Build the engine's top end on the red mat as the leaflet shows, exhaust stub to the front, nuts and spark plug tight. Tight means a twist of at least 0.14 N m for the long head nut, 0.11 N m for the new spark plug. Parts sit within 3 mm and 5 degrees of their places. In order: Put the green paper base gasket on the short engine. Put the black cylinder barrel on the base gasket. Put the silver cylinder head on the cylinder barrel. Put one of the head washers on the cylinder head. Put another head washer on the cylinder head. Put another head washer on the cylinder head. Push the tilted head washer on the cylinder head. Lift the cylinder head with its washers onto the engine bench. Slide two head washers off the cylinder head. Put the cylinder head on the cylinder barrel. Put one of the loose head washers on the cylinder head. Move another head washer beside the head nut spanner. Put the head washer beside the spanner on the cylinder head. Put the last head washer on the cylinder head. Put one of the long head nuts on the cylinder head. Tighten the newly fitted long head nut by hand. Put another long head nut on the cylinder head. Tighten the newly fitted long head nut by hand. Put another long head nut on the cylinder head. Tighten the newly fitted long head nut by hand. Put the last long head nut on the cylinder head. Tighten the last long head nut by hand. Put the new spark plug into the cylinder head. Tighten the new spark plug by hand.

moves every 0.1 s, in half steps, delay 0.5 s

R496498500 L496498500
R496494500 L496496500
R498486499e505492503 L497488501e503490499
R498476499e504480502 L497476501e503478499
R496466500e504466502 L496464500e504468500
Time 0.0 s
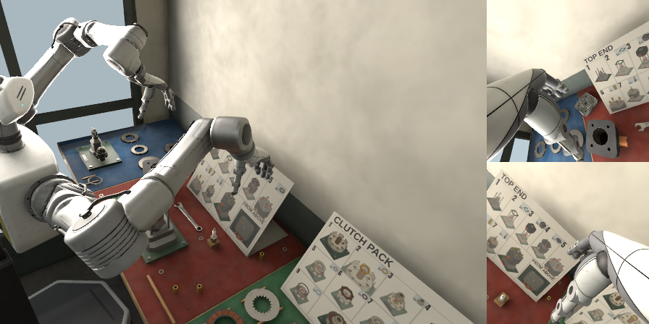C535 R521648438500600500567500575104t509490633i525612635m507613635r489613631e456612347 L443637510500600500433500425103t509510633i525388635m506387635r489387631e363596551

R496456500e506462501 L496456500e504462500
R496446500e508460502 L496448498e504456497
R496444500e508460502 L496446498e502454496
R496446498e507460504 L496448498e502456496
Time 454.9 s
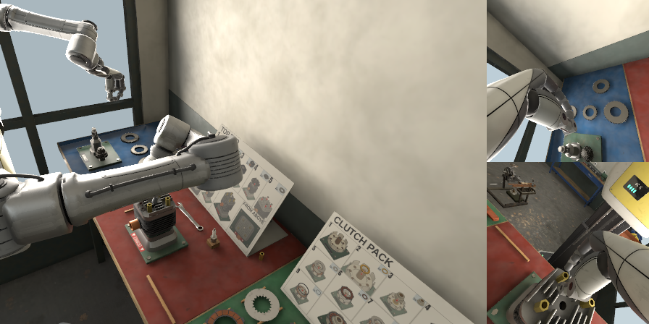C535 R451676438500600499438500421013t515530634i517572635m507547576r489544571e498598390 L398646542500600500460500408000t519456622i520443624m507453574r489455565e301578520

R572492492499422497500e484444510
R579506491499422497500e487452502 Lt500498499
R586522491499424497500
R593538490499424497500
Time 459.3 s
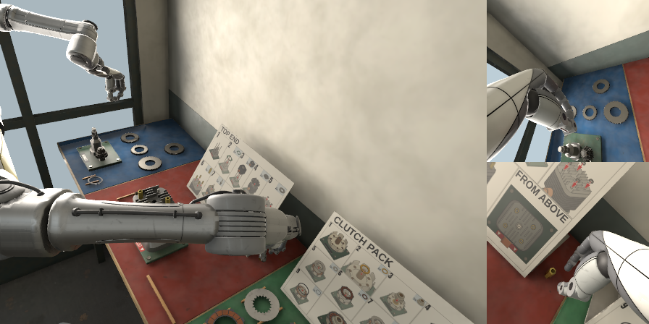C535 R546711428500600500564500576013t515530634i517571635m506547580r489543571e509600349 L398646542500600500460500408000t519456622i520443624m507453574r489455565e301578520

R492502503500512500500e499500515
R488508510500524500500e501516516 Lt500498499
R484520519500538500500
R481530524499544497500
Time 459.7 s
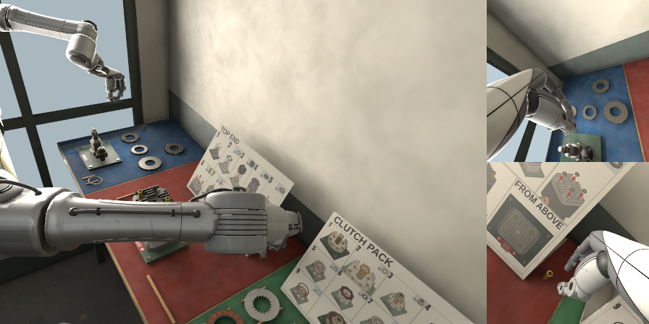C535 R546709428500600500564500577013t515530634i517571635m506547580r489543571e509600349 L398646542500600500460500408000t519455622i520443624m507453574r489455565e301578520

R485532519499532497500
R492528507
R498520499
R497512496
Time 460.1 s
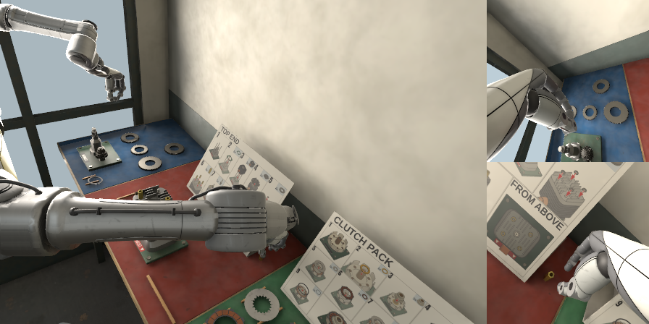C535 R545710429499600500570500571013t515530634i517571635m506547580r489543571e509600350 L398646542500600500460500408000t519455622i520442624m507453574r489455565e301578520

R497506496
hold
R498498499500502500500
hold
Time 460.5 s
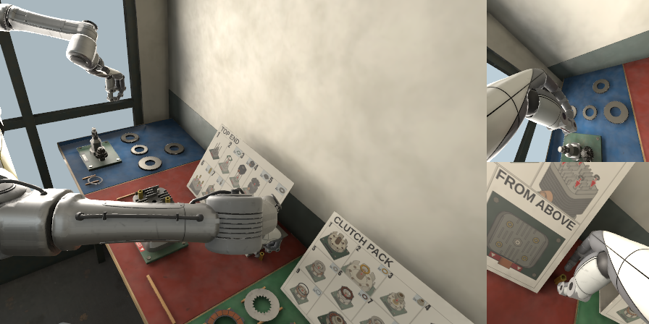C535 R542717433500600500584500554013t515530634i517571635m506547580r489543571e509607355 L398646542500600500460500408000t519455622i520442624m507453574r489455565e301578520

R499498497
hold
hold
R500498496
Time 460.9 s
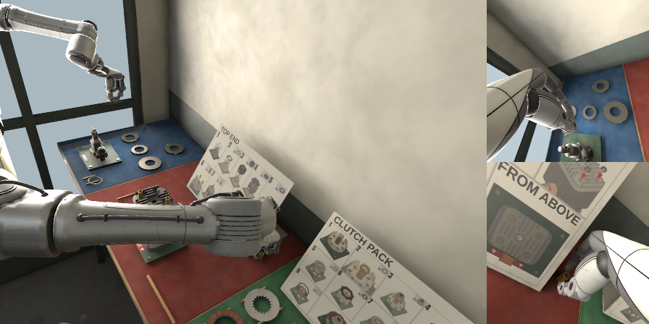C535 R542719433500600500584500554013t515530634i517571635m506547580r489543571e509609356 L398646542500600500460500408000t519455622i520442624m507453574r489455565e301578520

hold
hold
Lt500499499
hold
hold
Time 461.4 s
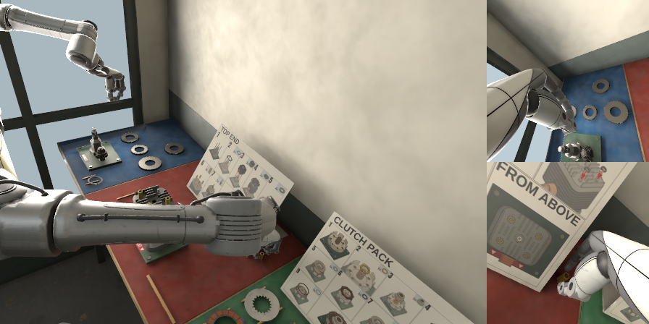C535 R542718433500600500584500554013t515530634i517571635m506547580r489543571e509609356 L398646542500600500460500408000t519455622i520442624m507453574r489455565e301578520

Rt501504500i500497500
Rt501505500i500496500
Rt501505500i500495500
Rt501505500i500495500 Lt500498499
Rt501504500i500495500
Rt501504500i501495500
Ri500495500
Rt500504499i500496499
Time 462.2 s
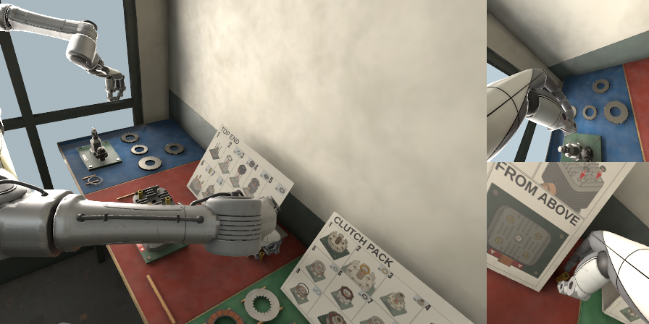C535 R542718433500600500584500554007t516534634i517569635m506547580r489543571e509609356 L398646542500600500460500408000t519456622i520443624m507453574r489455565e301578520

Rt501509497i501492497m500500497r500500497
Rt501514495i502488495
R499498497t501513495m501500496r500500497
R499494497t501514496i502487496m501500497r500500497
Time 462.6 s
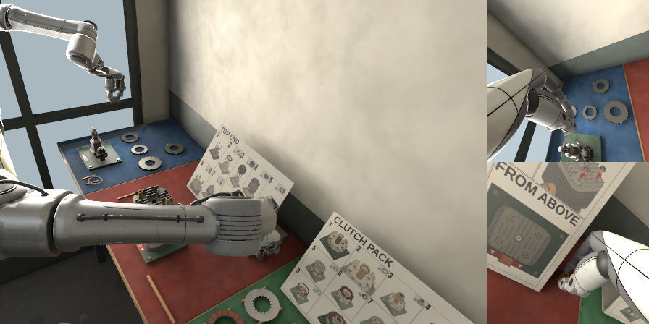C535 R542718433500600500584500554002t516537635i517564636m506547580r489543571e509608356 L398646542500600500460500408000t519456622i520443624m507453574r489455565e301578520

R499486497t501513496m500500497r500500497
R497478496t501513496m500500497r500500497
R497474496t501513496m500500497r500501497
R499472497t501513496i502487495m500500497r500501497
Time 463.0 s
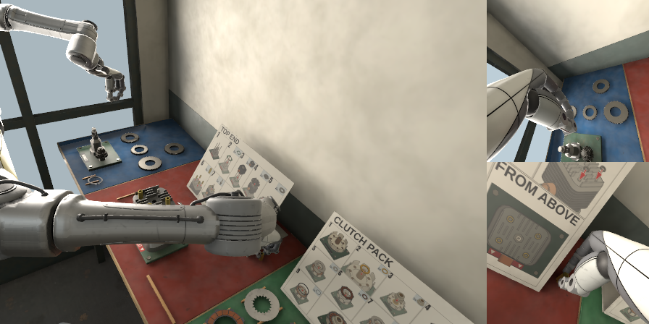C535 R542718433500600500584500554000t517539634i517563635m506547577r489543569e509609356 L398646542500600500460500408000t519456622i520443624m507453574r489455565e301578520

R499476497t501513496m500500497r500501497
Rt501513496m500500497r500501497
Rt501513496m500500497
Rt501513496m500501497r500501499
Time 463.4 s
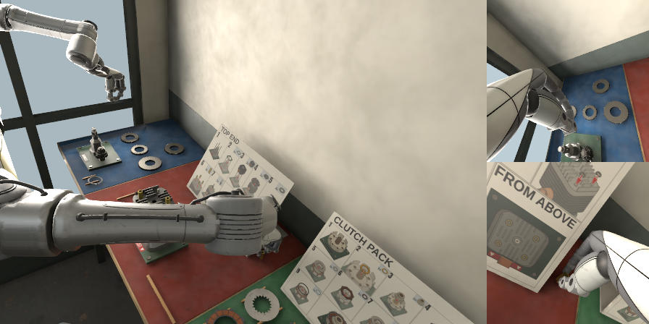C535 R542716433500600500584500553000t517539634i517563636m507547574r489543566e509607355 L398646542500600500460500408000t519456622i520443624m507453574r489455565e301578520

R498498499t501513496r500502499
Rt501513496 Lt500498500
Rt501514496
R498498499t501514496
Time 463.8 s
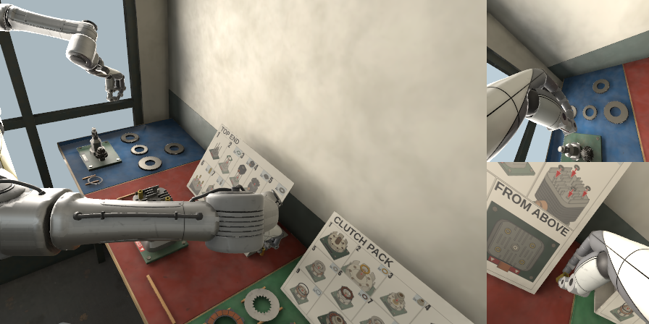C535 R542712432500600500585500553000t517539634i517563635m507547570r489545561e509604354 L398646542500600500460500408000t519456622i520443624m507453574r489455565e301578520

Rt501514496
Rt501513496
Rt501513496
Rt501513496
R496494498t501513496
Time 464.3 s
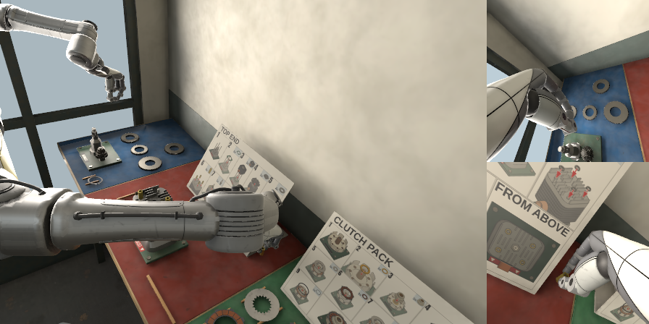C535 R542712433500600500584500553001t517539635i517563635m507548568r489547560e509604354 L398646542500600500460500408000t519456622i520442624m507453574r489455565e301578520

R483480502500496500500t501513496
R466460509500492500500t501513496
R445434514500488500500t501514496
R427416518500486500500t501514496
R419408521500484500500t501514495
R418408523499484502500t501513495e489434503
R418408523499484502500t501513495
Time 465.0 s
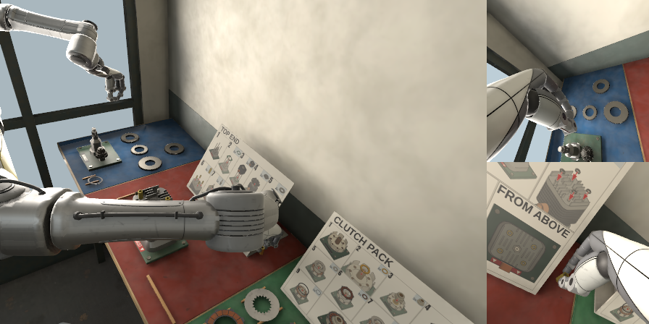C535 R541711433500600500584500554001t517539635i517563635m507548568r489547560e509603354 L398646542500600500460500408000t519456622i520442624m507453574r489455565e301578520

R419408521499484502500t501513496
R419408521499482502500t501513496
R418408523499482502500t501513496
R413416524499482502500t501514496
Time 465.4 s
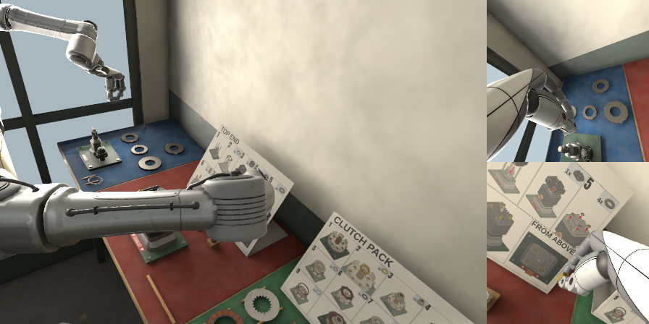C535 R526693438501600500577499563000t517539635i517563635m507548568r489547560e508588351 L397646542500600500460500408000t519456622i520442624m507453574r489455565e301578520

R405430527499480502500t501514496e482454527 Lt500497499
R394460530499478502500t501514496e484468544
R387490531499476502500t501513496e487488559
R384510532499476502500t501513496e488502570
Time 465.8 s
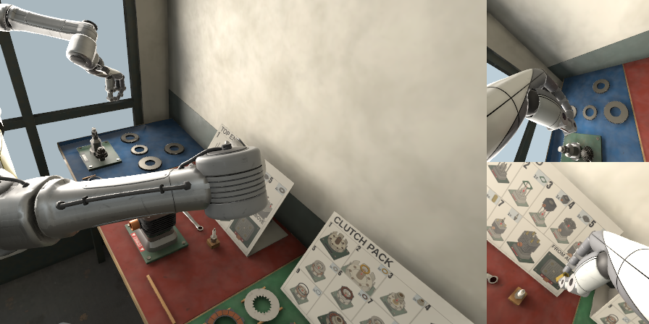C535 R510674443501600501569499572001t517539634i517563635m507548568r489547560e505576351 L398646542500600500460500408000t519456622i520442624m507453574r489455565e301578520

R384518532500476500500t501513496
R384520532502476501500t501514495
R388522529502478501500t501514495
R409524523500482500500t501513496 Lt500498499
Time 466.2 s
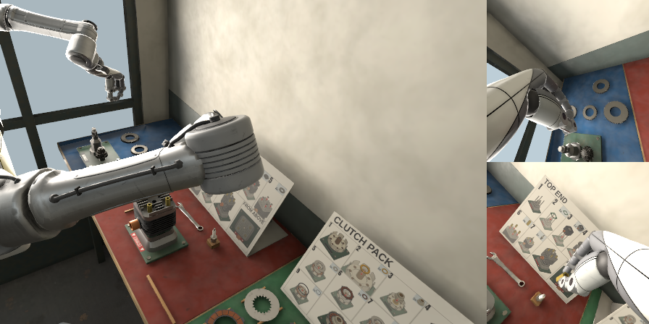C535 R492663448500600500560499580001t517539635i517563635m507548568r489547560e502569356 L398646542500600500460500408000t519455622i520442624m507453574r489455565e301578520

R433526517500486500500t501513496
R462522507501492503500t501513496
R481518501501496503500t501514496
R495508497502498501500t501514496
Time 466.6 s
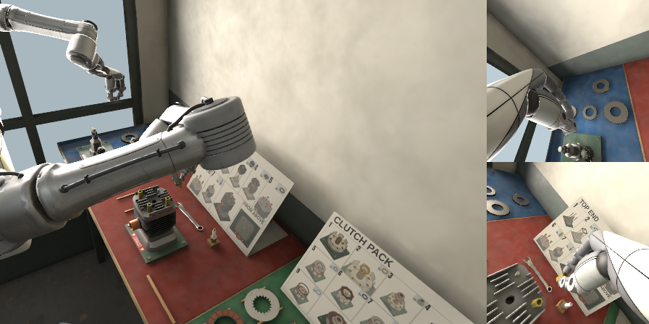C535 R468666456500600500545500589001t517539635i517563635m507548568r489547560e499570371 L398646542500600500460500408000t519455622i520442624m507453574r489455565e301578520

Rt501514496
R499498497t501513495
Rt501513495
Rt501513495
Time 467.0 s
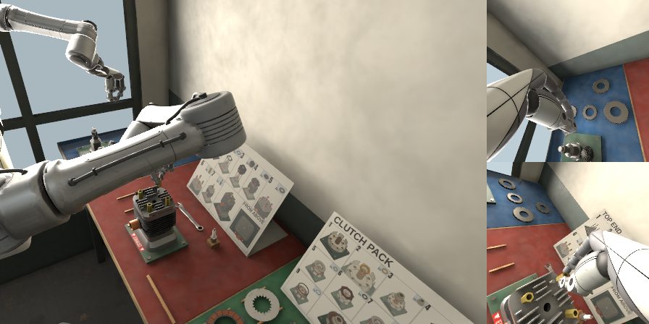C535 R453672460500600500536500593001t517539634i517563635m507548568r489547560e496575383 L397646542500600500460500408000t519455622i520442624m507453574r489455565e301578520

Rt501513496
R500500496t501513496
R501500494t501513496
Rt501514496
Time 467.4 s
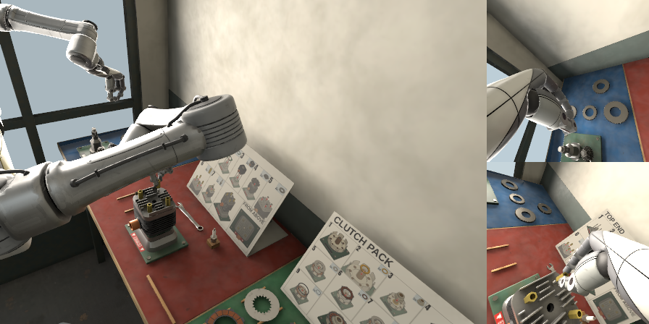C535 R453672460500600500535500594001t517539634i517563635m507548568r489547560e496576384 L398646542500600500460500408000t519455622i520442624m507453574r489455565e301578520

Rt501514496
Rt501514496
Rt501514496
R499500497t501513496
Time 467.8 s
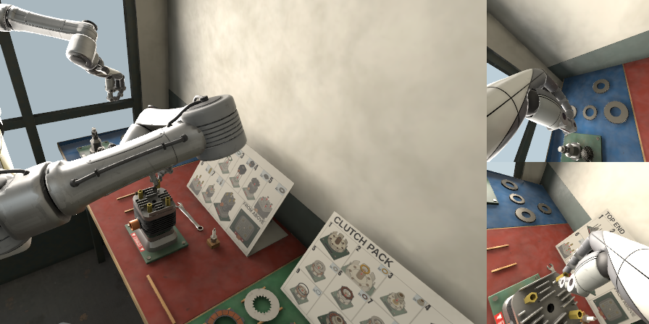C535 R453673460500600500535500594001t517539634i517563635m507548568r489547560e497576383 L398646542500600500460500408000t519455622i520442624m507453574r489455565e301578520

R499502497t501513495
R499506497t501514495
R499508497t501514495
R499510497t501513496
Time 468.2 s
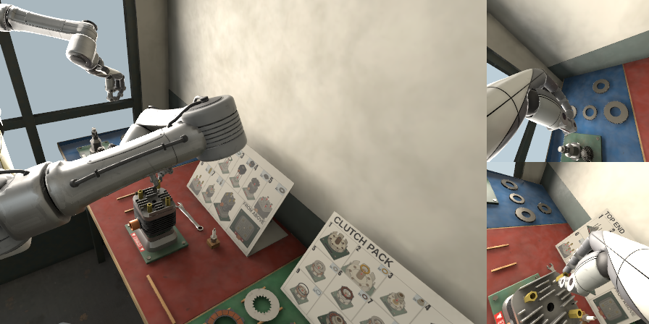C535 R453673460500600500535500594001t517539635i517563635m507548568r489547560e497576383 L398646542500600500460500408000t519455622i520442624m507453574r489455565e301578520

R499510497t501513496 Lt500499499
R500508496t501513496
R500508496t501514496
Rt501514496
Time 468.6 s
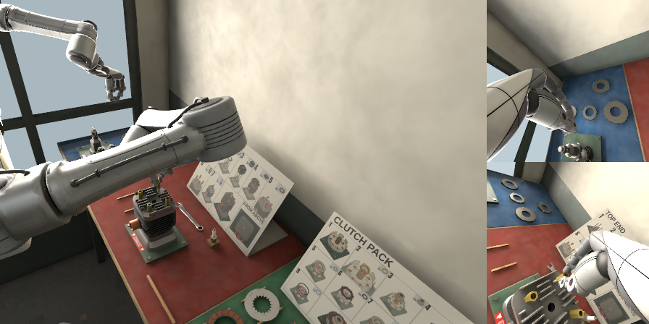C535 R453674460500600500535500594001t517539634i517563635m507548568r489547560e497577384 L398646542500600500460500408000t519455622i520442624m507453574r489455565e301578520

R499502497t501514495
Rt501514495i502488496
Rt501514495 Lt500498500
Rt501514496
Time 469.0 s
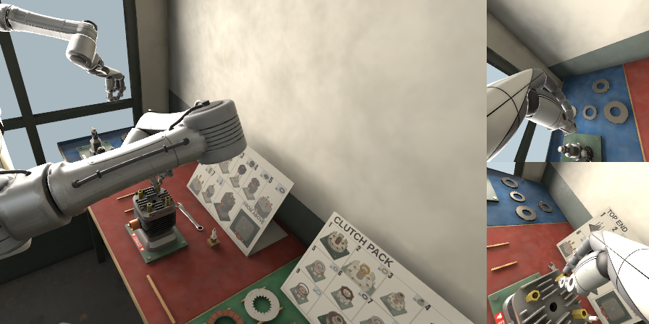C535 R453676460500600500535500594001t517539634i517563635m507548568r489547560e497579384 L398646542500600500460500408000t519456622i520443624m507453574r489455565e301578520

R501500498500508500500t501517494i502485494
R501500498500524500500t501518494i503484494e492502520
R499500497500550500500t502518493
R499500497498580499500t502518493
R499500497498602499500t501518493
R499500497499610497500t501518494
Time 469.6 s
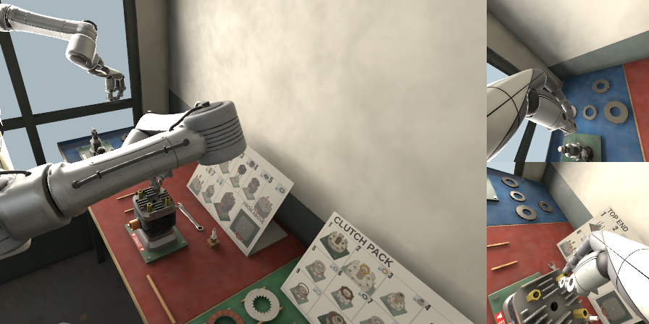C535 R453676460500600500535500594001t517539634i517563635m507548568r489547560e497579385 L398646542500600500460500408000t519456622i520443624m507453574r489455565e301578520

R499500497499612497500t502518494e449534581
R499500497499612497500t502518494
R499500497499610497500t502518494e452528563
R499500497498610499500t502518494e449504555
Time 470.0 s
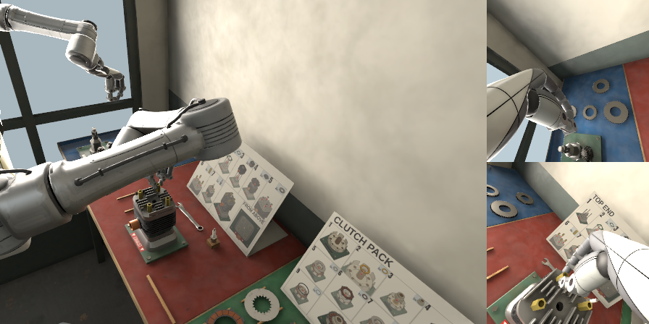C535 R453676460499600500564501577000t517539634i518562635m507548568r489547560e494581392 L398646542500600500460500408000t519456622i520443624m507453574r489455565e301578520

R499500497498612499500t502519494e451494547
R498500499500612500500t502518494e464504535 Lt500498499
R499500497500610500500t502518494
R501500498500610500500t502518493
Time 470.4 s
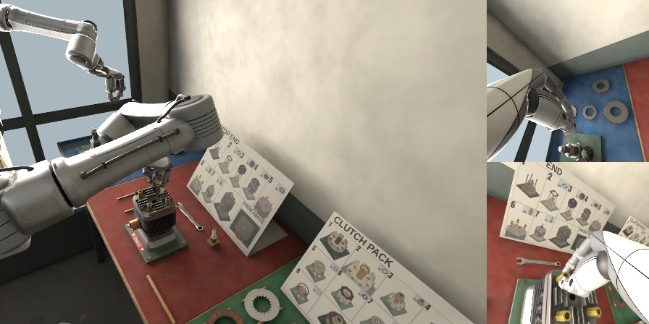C535 R453677460500600500600500498001t517538634i518562635m507548568r489547560e483589410 L397646542500600500460500408000t519456622i520443624m507453574r489455565e301578520

R501500498500610500500t502518493e509544500
R499500497500610500500t502518493e514526491
R499500497502612501500t502518494
R501500498502612501500t502518494
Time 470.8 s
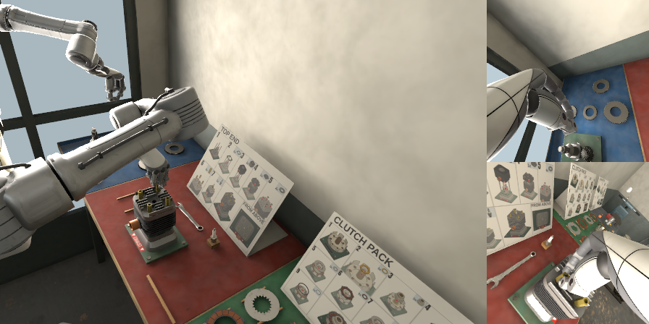C535 R452677460500600500576500435000t517539634i518562635m507548568r489547560e476588416 L397646542500600500460500408000t519456622i520443624m507453574r489455565e301578520

R501500498501612503500t502518494
R501500498501612503500t502518494e554526440
R501500498502610501500
R499500497502610501500 Lt500498499
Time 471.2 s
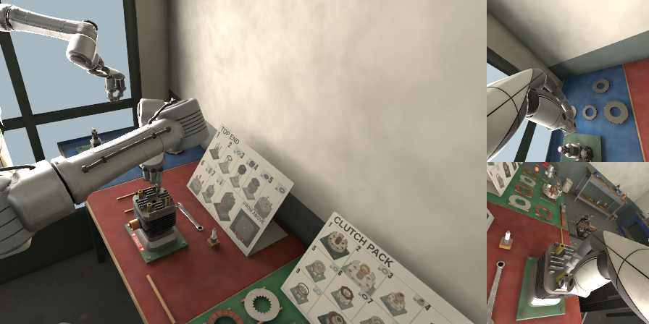C535 R452677460501600500507500400000t517539634i518562635m507548568r489547560e478595416 L398646542500600500460500408000t519456622i520443624m507453574r489455565e301578520

R500500496502612501500
R502500496504612502500
R502500496504612502500
R500500496504612502500e533470420
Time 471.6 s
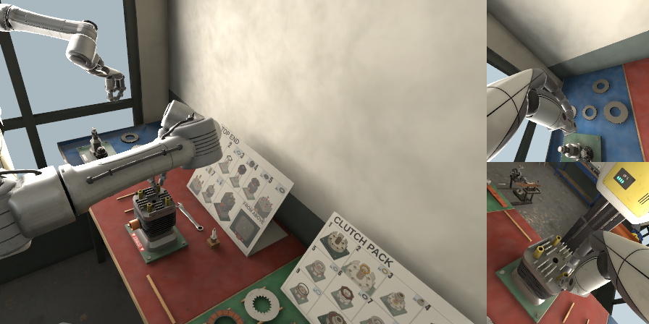C535 R452677461501600499434500425000t517539634i518562635m507548568r489547560e488601406 L398646542500600500460500409000t519456622i520443624m507453574r489455565e301578520

R499500497504612502500
R499500497504612502500
R500500496504588502500
R500498496504546502500
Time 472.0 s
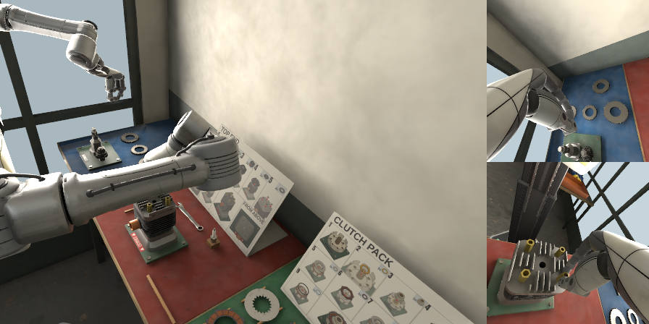C535 R453677461501600499400501494000t517539634i518562635m507548568r489547560e499601389 L398646542500600500460500408000t519456622i520443624m507453574r489455565e301578520

hold
hold
hold
R499500497500498500500t502509497i501492497
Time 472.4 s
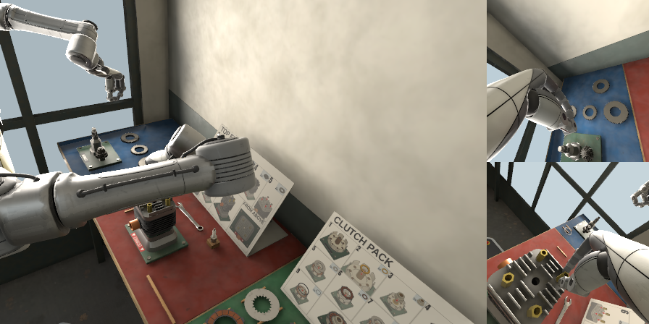C535 R453677461500600499432501573000t517539634i518562635m507548568r489547560e502584376 L398646542500600500460500408000t519456622i520443624m507453574r489455565e301577520

R498500499500494500500t500499500i500499500
R498500499500476500500i500501500
R499500497500452500500t500499500
R499500497500424500500i500501500
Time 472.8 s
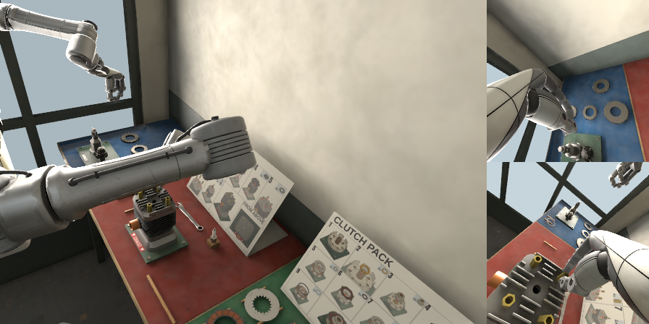C535 R453677461500600500441500581000t517539634i518562635m507548568r489547560e502582376 L398646542500600500460500408000t519456622i520443624m507453574r489455565e301577520

R499500497500404500500t500499500i500501500
R498500499500392500500t500497500i500503500
R496498498500390500500i500503499
R496498498500390500500
